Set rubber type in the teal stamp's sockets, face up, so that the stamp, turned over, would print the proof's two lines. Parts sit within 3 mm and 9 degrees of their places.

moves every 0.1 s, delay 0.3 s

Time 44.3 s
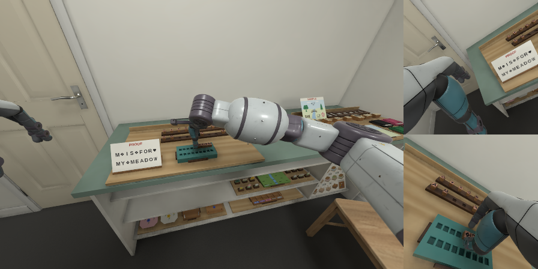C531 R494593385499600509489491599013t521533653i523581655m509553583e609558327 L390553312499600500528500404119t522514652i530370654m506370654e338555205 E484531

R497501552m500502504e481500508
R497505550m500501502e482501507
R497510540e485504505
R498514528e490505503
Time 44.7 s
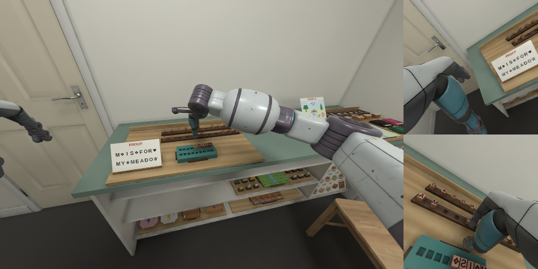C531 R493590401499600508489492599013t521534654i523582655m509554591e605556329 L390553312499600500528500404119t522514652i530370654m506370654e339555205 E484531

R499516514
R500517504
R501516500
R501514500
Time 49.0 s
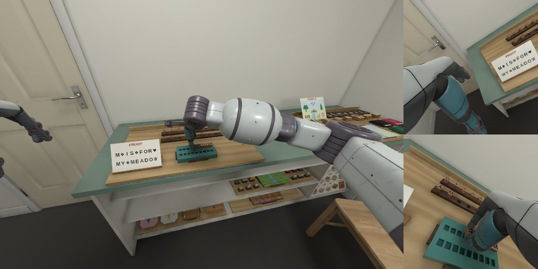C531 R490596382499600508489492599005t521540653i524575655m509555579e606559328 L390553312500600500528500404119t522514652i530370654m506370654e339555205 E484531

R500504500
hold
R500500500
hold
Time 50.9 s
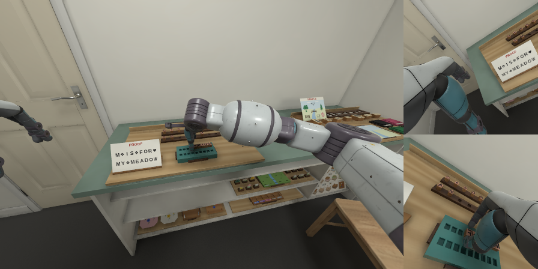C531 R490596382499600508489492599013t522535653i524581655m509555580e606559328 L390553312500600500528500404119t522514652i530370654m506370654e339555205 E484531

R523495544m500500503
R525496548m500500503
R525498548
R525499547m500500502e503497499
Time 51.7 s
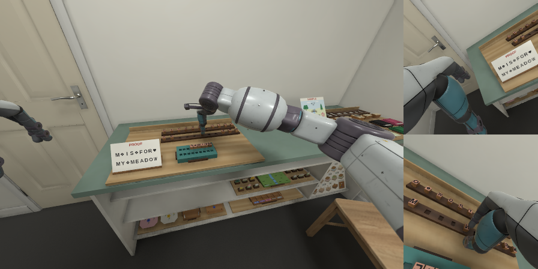C531 R505590411499600508489492599014t522534653i523581655m509555591e609555327 L390553312499600500528500404119t522514652i530370654m506370654e338555205 E484531

R522507544e492501503
R519509535
R513511525
R506515513
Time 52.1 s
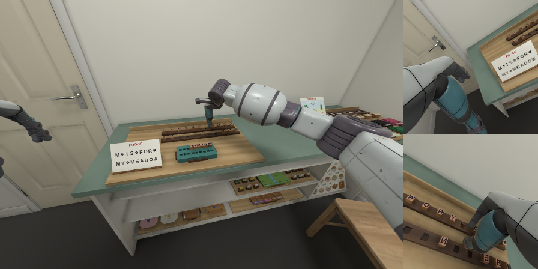C531 R515591430499600507489492599013t522534653i523581655m509554593e607554328 L390553312499600500528500404119t522514652i530370654m506370654e338555205 E484531

R502517504
R500516500
R500513500
R500509500
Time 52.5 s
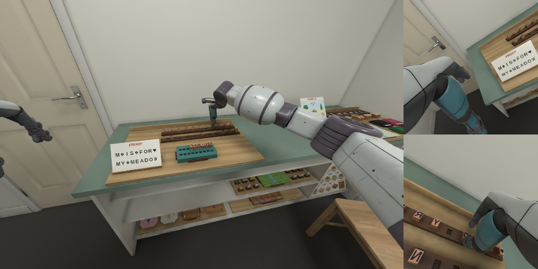C531 R521597442499600508489492599013t522535653i523581655m509554593e605557329 L390553312499600500528500404119t522514652i530370654m506370654e339555205 E484531

hold
hold
hold
hold
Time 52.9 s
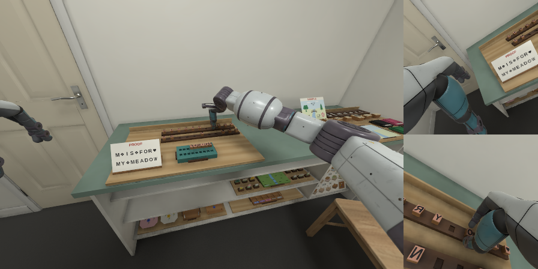C531 R521601442499600508489492599013t522534653i523581655m509554593e605559329 L390553312500600500528500404119t522514652i530370654m506370654e338555205 E484531

Rt499502500i500497500
Rt500506500i501494500
Ri501494500
Rt500505500i501494500
Rt500501499i500498499
Rt500505498i501494498m500500498
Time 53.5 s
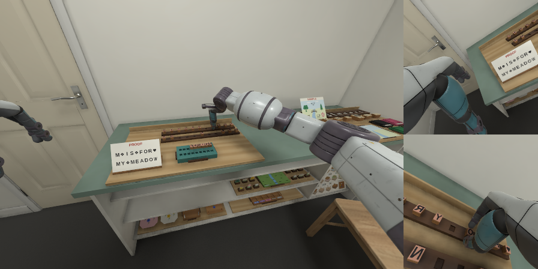C531 R521601441499600508489491599008t521538653i523578655m509554593e605559329 L390553312500600500528500404119t522514652i530370654m506370654e339555205 E484531

Rt501509497i502491497m500499496
Rt501511497i502489497
R500499500m500500496
R500496500i501490497m500500496
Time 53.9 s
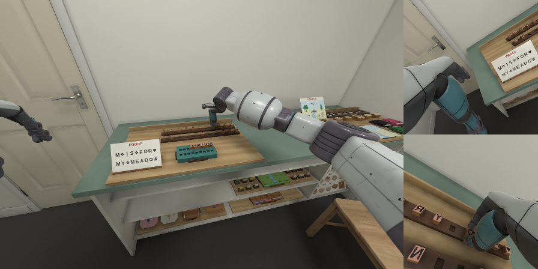C531 R521601441499600508489491599006t521539653i524575655m509554592e605559329 L390553312500600500528500404119t522514652i530370654m506370654e339555205 E484531

R499490499m500500496
R497483494m500500496
R493478487e504489500
R486478475m500500496e506489499
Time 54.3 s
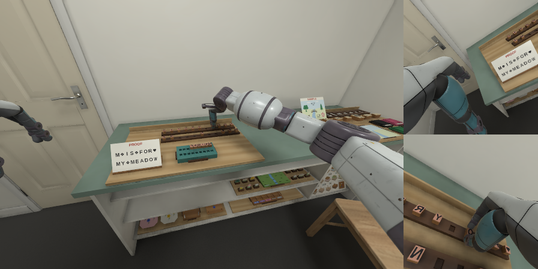C531 R521600441499600508489491599005t522539653i524575655m509554587e605558329 L390553312500600500528500404119t522514652i530370654m506370654e338555205 E484531

R479481465e506492498
R475487459m500500496e505496498
R474491457e503498499
R474496455e503498499
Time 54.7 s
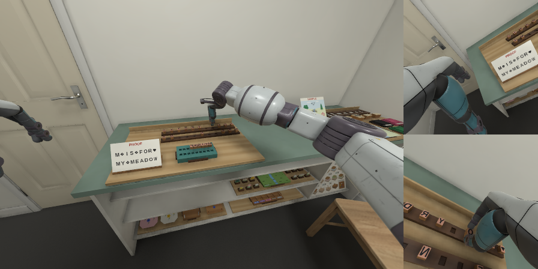C531 R517592434499600509489491599005t522539653i524575655m509554583e607554328 L390553312500600500528500404119t522514652i530370654m506370654e338555205 E484531

R474497455m500502499
R474499455
R473500455
R473503455
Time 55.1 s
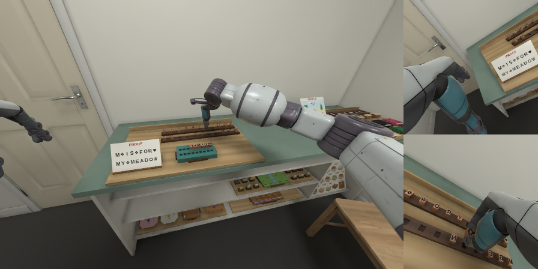C531 R507588419499600509489491599005t522539653i524575655m509554580e608554328 L390553312500600500528500404119t522514652i530370654m506370654e339555205 E484531

R473504456e491502504
R474506457e488501505
R476507460e487502505
R481510468
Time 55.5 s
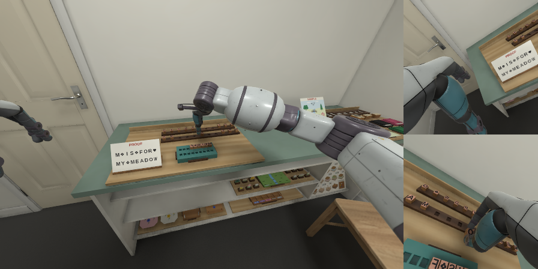C531 R497588400499600509489491599006t522539653i524575655m509556579e607555328 L390553312500600500528500404119t522514652i530370654m506370654e339555205 E484531

R487511478
R493510489
R498508496
R500505500
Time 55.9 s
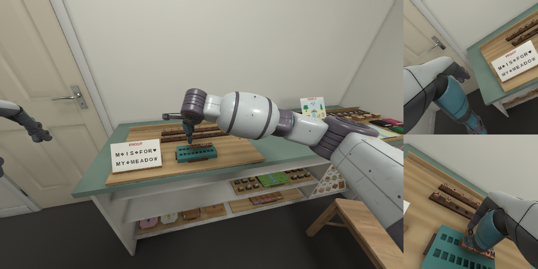C531 R487591384499600509489491599006t522539653i524575655m509556579e603556330 L390553312500600500528500404119t522514652i530370654m506370654e339555205 E484531

hold
hold
hold
R500503500
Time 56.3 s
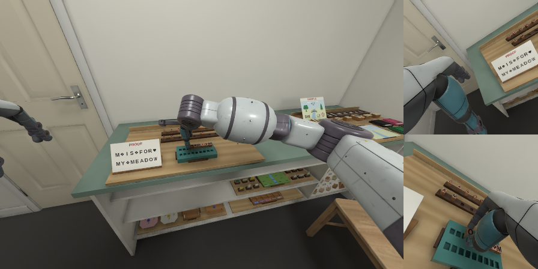C531 R486594381499600509489491599006t522539653i524575655m509556579e602558330 L390553312500600500528500404119t522514652i530370654m506370654e338555205 E484531

R500505500
R500507500
R500506500
R500506500
R500505500
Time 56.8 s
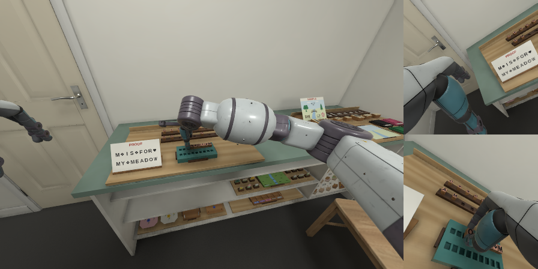C531 R486596381499600508489492599006t522539653i524575655m509556579e602559330 L390553312500600500528500404119t522514652i530370654m506370654e339555205 E484531

hold
hold
hold
R500500500t502508498i501493498
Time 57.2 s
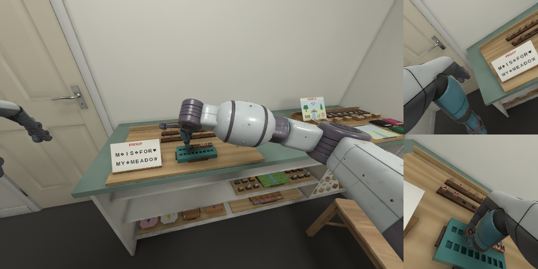C531 R486598381499600508489492599006t522540653i524575655m509556579e602561330 L390553312500600500528500404119t522514652i530370654m506370654e339555205 E484531

R500501500t500503499i500498499
Rt500499500i500501500
hold
Rt500499500
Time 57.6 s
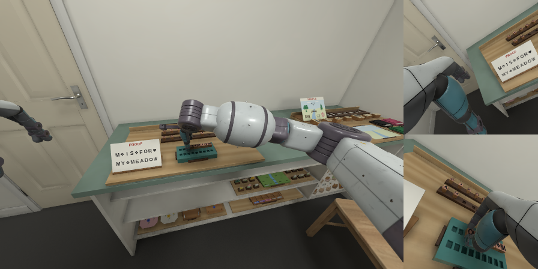C531 R486598381499600508489492599006t522539653i524575655m509556579e602561330 L390553312500600500528500404119t522514652i530370654m506370654e339555205 E484531

R500499500t500499500i500501500
R500498500t500497500i500503500
R500495500t500496500i499504500
R500491500t500497500m500500501
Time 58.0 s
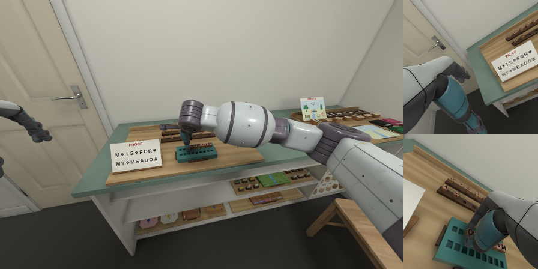C531 R486598381499600508489492599009t521537653i524577655m509556579e602561330 L390553312500600500528500404119t522514652i530370654m506370654e339555205 E484531

R500487502t500499500i499503500m500499506e501492501
R501485512m500500507e498489502
R502486526m500500506e496490503
R502491540e492493504
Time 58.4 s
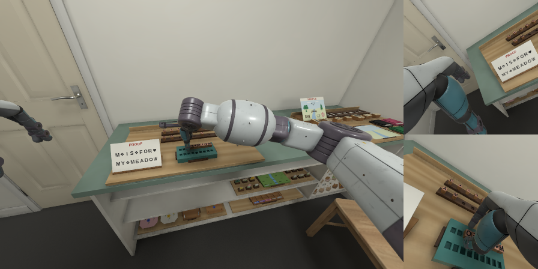C531 R486595382499600508489491599014t521534653i523581655m509556581e602559330 L390553312500600500528500404119t522514652i530370654m506370654e339555205 E484531

R503495548m499500503e491496504
R503497551e489497504
R503499552m500500503e486498505
R503500552m500500503e485498505
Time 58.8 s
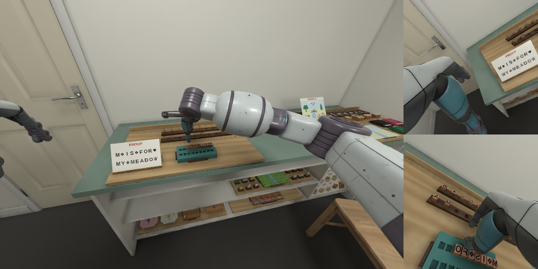C531 R486591396499600508489492599014t521534653i523582655m509555587e599556332 L390553312499600500528500404119t522514652i530370654m506370654e339555205 E484531

R503502552e482499506
R502504551m500500502e480500506
R503507548m500500502e481501505
R502509538
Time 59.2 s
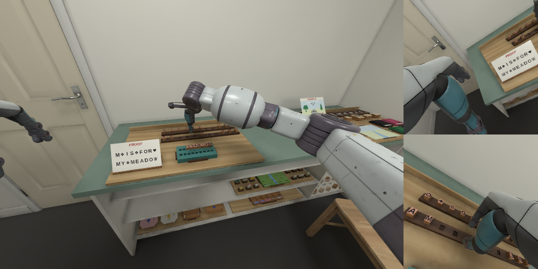C531 R488591417499600507489493599014t521534653i523582655m509555590e592555334 L390553312499600500528500404119t522514652i530370654m506370654e339555205 E484531

R502511526m500499502
R501514513
R500516505
R499517500
